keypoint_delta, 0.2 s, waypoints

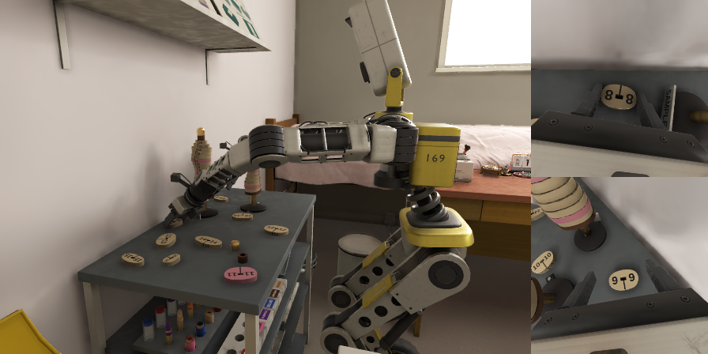R -179 324 1261, -46 71 -54, -76 0 65, 88. L -294 374 989, -61 71 35, 50 0 86, 60. Base. Camera 391, 0 23 97, 100 0 0

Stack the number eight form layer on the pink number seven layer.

R500500501503500500502500498 L500499500498502495503501503 B500500500
